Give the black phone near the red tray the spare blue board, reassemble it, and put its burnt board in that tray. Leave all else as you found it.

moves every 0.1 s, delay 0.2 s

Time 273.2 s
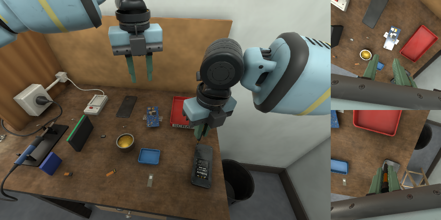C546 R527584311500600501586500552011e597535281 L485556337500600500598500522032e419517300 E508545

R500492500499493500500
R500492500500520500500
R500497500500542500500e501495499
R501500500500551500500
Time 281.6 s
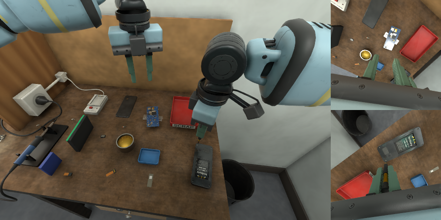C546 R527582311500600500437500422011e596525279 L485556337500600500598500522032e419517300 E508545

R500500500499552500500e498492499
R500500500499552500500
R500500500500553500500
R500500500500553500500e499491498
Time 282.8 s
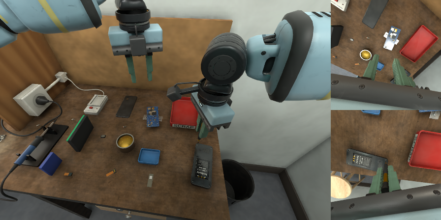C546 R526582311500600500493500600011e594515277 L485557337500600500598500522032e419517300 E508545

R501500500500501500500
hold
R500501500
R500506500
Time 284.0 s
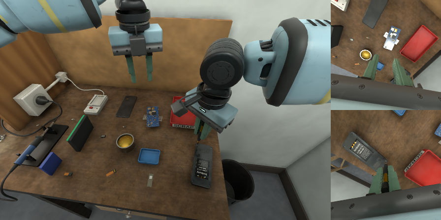C546 R526584311500600501422499562011e595520278 L485557337500600500598500522032e419517300 E508545

R501504500500447500500e500508502
R501504500500446500500e502508501
R501504500500446499500e501510502
R500504500500447499500e500508502
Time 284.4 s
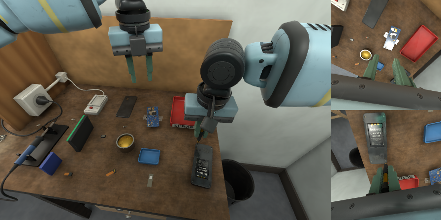C546 R526584311499600501401499486011e596522279 L485556337500600500598500522032e419517300 E508545

R500504500500447500500e500507502
R501504500500447500500e500506501
R501504499500447500500
R501504499500447500500
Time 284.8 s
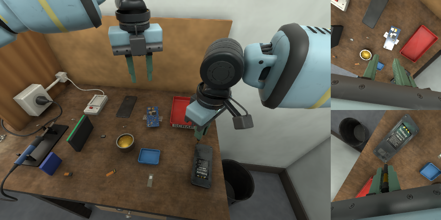C546 R526584311499600501441500419011e596525279 L485557337500600500598500522032e419517300 E508545

R501504500500447499500
R500504500500447499500e500505501
R500504500500446500500e499503501
R500504500500447500500e499504501
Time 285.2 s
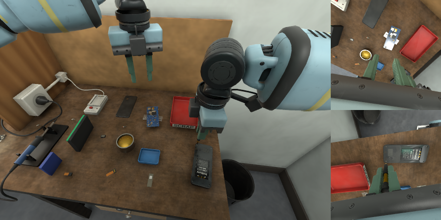C546 R526584311500600501517501401011e597528280 L485556337500600500598500522032e419517300 E508545

R500504500500447500500
R500504499500447500500
R500504500500447500500
R501504500499447500500e499504501
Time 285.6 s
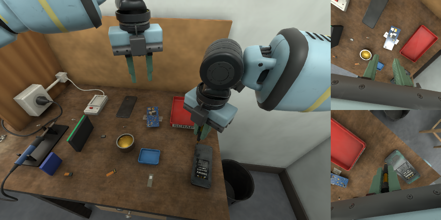C546 R526585311500600501583501444011e597530280 L485557337500600500598500522032e419518300 E508545

R501504500500447500500e501504500
R501504499500447500500e501504500
R500504499500447500500e501504500
R500504500500446500500e499504501
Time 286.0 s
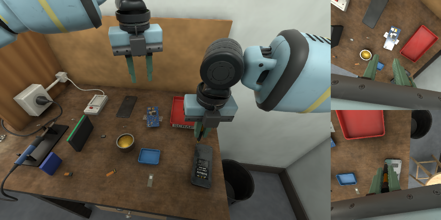C546 R526584311500600500598500520011e597532280 L485557337500600500598500522032e419517300 E508545

R500503500500450500500
R501497500500469500500
R501492500500493500500
R500492500500520500500
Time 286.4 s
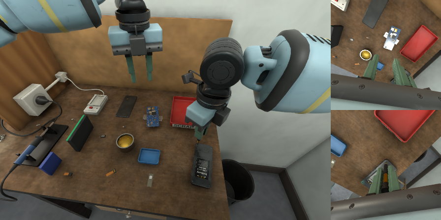C546 R526584311500600500565500576011e597532280 L485556337500600500598500522032e419517300 E508545

R500497500499542500500e499496500
R500500500499551500500
R500500500500552500500e500493499
R500499500500552500500
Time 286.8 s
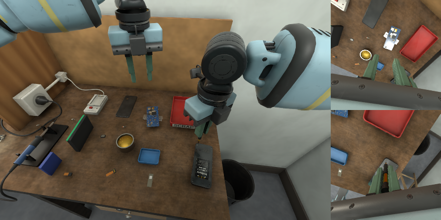C546 R527582311500600500594500534011e597531280 L485556337500600500598500522032e419517300 E508545

R500499500500553500500
R500500500500553499500e498494500
R500500500499552499500
R500500500499552500500
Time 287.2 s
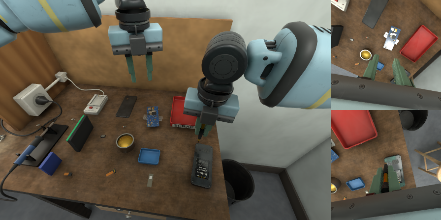C546 R526582311500600500590500456011e596528280 L485556337500600500598500522032e419517300 E508545

R500501500500553500500e500494499
R500500500500553500500
R500499500500553500500
R501500500500552500500e500493498
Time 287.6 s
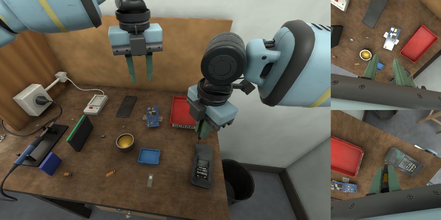C546 R526582311500600500531500405011e596526279 L485557337500600500598500522032e419517300 E508545

R500500500500552500500
R499500500499553500500
R500500500499553500500e498492499
R500500500500553500500
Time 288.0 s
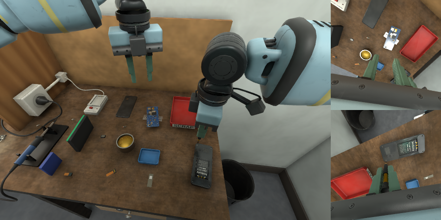C546 R526582311500600500453500412011e596524279 L485557337500600500598500522032e419517300 E508545

R500500500500552500500
R500500500499552500500e498493499
R500500500499553500500
R500500500500553500500e498490498
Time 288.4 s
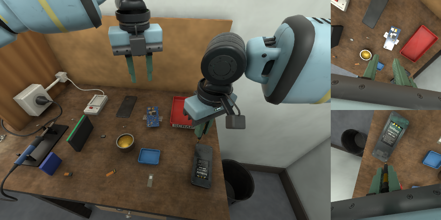C546 R526582311500600500404500473011e596520278 L485557337500600500598500522032e419517300 E508545

R500499500500552500500
R500499500500552500500
R500500500500553500500e497490498
R500500500500553500500
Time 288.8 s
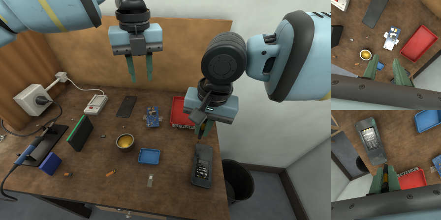C546 R526582311500600500414500550011e595517278 L485557337500600500598500522032e419517300 E508545

R500500500500553500500
R500500500499553500500e496490498
R500500500499549500500
R500499500500530500500
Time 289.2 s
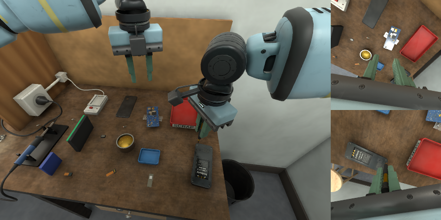C546 R526582311500600500477500597011e593513277 L485557337500600500598500522032e419517300 E508545

R500500500500510500500
hold
hold
R500507500
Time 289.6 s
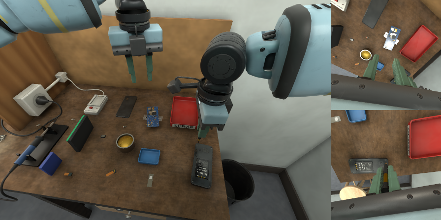C546 R526582311500600500504500600011e593511276 L485557337500600500598500522032e419517300 E508545

R499512500500497500500
R500509500500479500500
R501504500501459500500e502508502
R501504500500451500500e502508502
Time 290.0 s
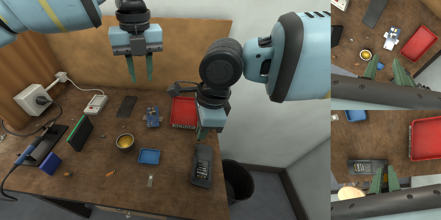C546 R526584311500600500490500600011e593514277 L485557337500600500598500522032e419517300 E508545

R501504500500450500500e501510503
R501504500500449500500e503510502
R501504500500449500500e503510502
R501504500500449500500e502509502
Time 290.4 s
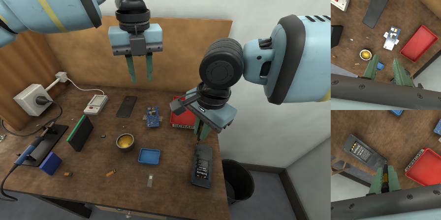C546 R526584311500600500425500566011e594516278 L485557337500600500598500522032e419517300 E508545

R501504500500448500500
R501504500500448500500
R500504500500449500500e501509502
R500504500500449500500e499506502
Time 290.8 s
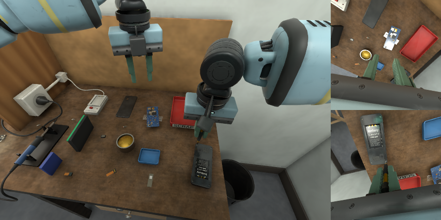C546 R526584311499600500400499495011e596521279 L485557337500600500598500522032e419518300 E508545

R500504500500449500500
R500504500500449500500
R501504500500449500500e502508501
R500504500500449500500e501506501
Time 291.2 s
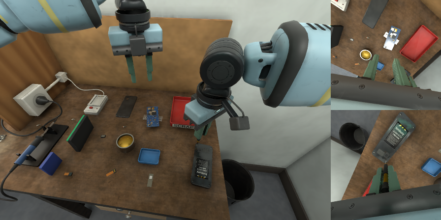C546 R526584311500600500432500427011e596523279 L485557337500600500598500522032e419517300 E508545

R500503500500452500500e500505501
R500498499500470500500
R500493499500489500500
R500492500
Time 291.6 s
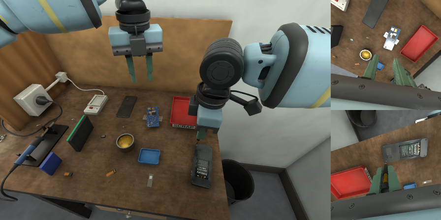C546 R526584311500600500489500401011e596525279 L485557337500600500598500522032e419517300 E508545

hold
hold
hold
R510500498500508500500
R520501495500517500500
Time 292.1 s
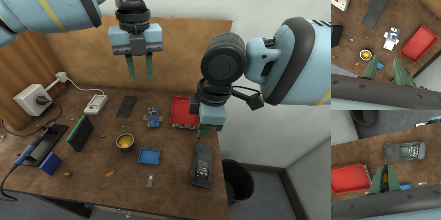C546 R526582311500600500491500400011e596524279 L485557337500600500598500522032e419517300 E508545

R524501494499519500500
R521501495499521500500
R512500497500533500500e511495492
R504500499500546499500e502493497
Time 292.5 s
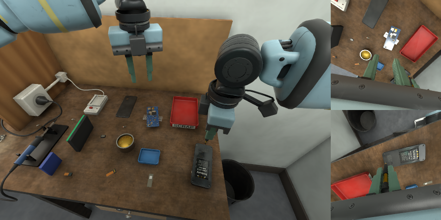C546 R534582309500600500468500405011e604524275 L485557337500600500598500522032e419517300 E508545

R500500500499551499500e499493499
R500500500499551500500
R500500500500551500500e500493498
R500500500500552500500
